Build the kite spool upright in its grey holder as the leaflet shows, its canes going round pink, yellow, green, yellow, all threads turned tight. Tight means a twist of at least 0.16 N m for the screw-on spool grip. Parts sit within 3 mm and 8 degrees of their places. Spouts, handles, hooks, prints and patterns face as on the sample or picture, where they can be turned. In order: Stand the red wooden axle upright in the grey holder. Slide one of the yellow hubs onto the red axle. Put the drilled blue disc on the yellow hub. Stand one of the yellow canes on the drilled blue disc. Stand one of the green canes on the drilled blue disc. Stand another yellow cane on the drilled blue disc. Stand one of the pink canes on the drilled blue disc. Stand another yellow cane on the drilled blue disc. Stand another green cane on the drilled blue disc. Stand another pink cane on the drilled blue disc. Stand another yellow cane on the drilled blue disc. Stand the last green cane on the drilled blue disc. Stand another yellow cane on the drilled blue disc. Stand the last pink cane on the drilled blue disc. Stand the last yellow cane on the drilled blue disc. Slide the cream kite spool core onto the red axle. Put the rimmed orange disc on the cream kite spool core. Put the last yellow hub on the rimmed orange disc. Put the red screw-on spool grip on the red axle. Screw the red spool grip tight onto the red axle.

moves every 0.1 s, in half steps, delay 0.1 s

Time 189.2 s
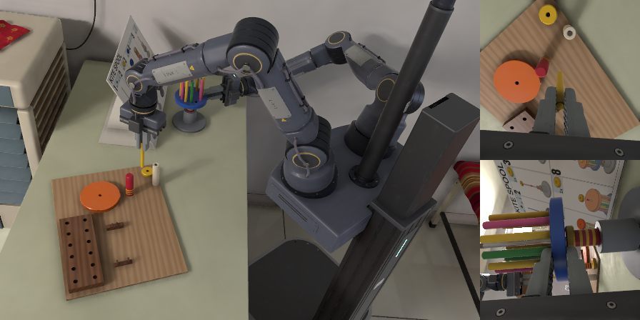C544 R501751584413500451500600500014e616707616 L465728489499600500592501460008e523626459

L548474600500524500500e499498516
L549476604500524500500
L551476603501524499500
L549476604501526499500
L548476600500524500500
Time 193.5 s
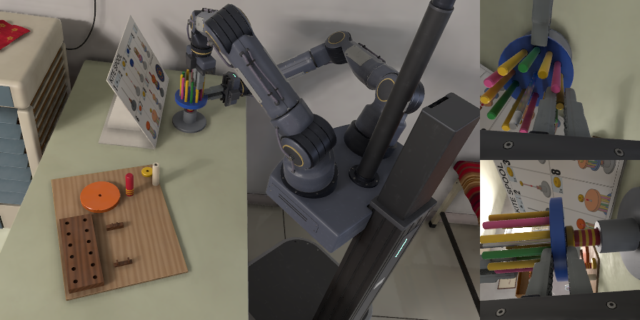C544 R501751584413500450500600500014e616706616 L496734571500600501554500416008e512641502

hold
hold
hold
L501498499
hold
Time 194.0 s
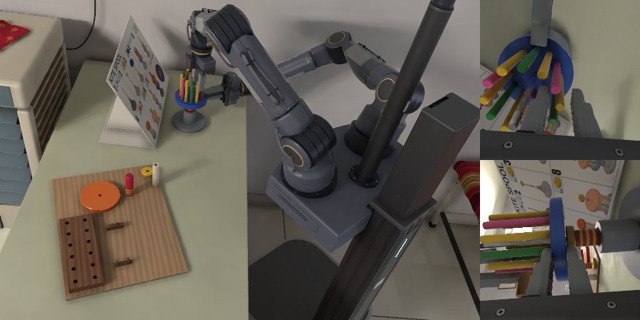C544 R501751584413500451500600500014e616706616 L496734571500600500554500416024e512641502

L501496499
L501478499
L501452499
L500426492
L497414480500496500512
L485442449500488500500
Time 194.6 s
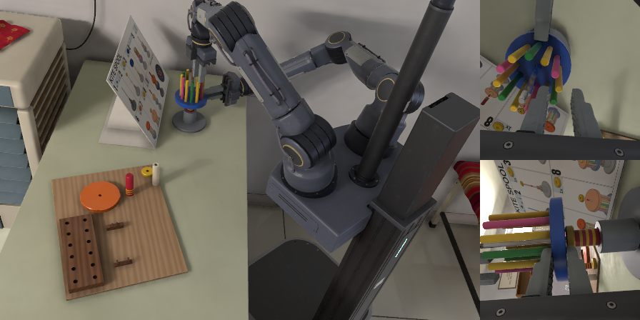C544 R501751584413500451500600500014e616706616 L496723570500600501554500416024e514638499

L474486415500480500500
L466524394499476499500
L463534392499474499500
L465540393500474500500
L468542396500476500500
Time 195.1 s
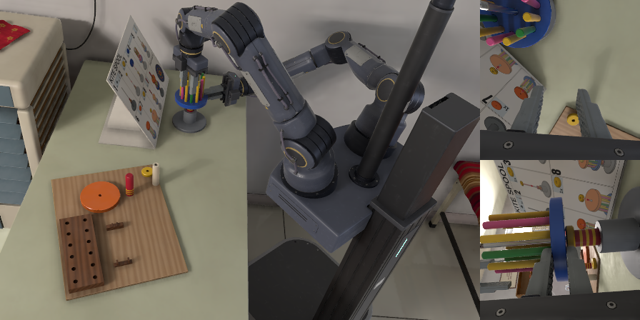C544 R501751584413500451500600500014e616706616 L488724547501600500570500428036e516631484

L469546400500478500500
L466550397499476501500
L468550401499476501500
L468552399500476500500
L469552403500478500500
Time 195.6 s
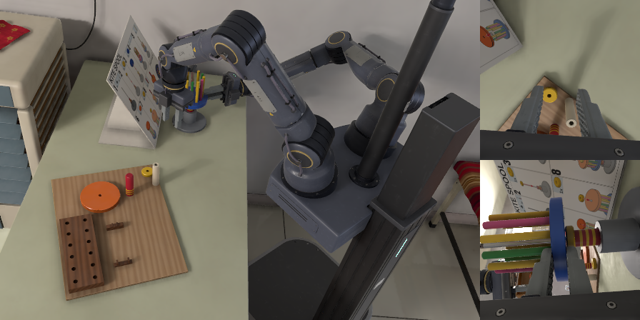C544 R501751584413500451500600500014e616706616 L479737521500600500583500445036e516630472

L469554403500478500500
L475550414500480500500
L478542428499482501500
L487524456499490501500
L496508482
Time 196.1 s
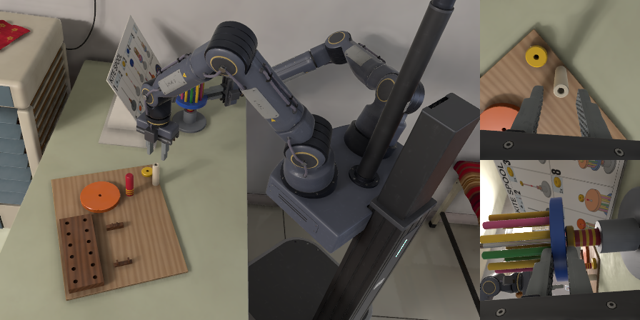C544 R501751584413500451500600500014e616706616 L471749499500600500592500460036e513633466

hold
L503496500500500500500
hold
L503498500
L504510501
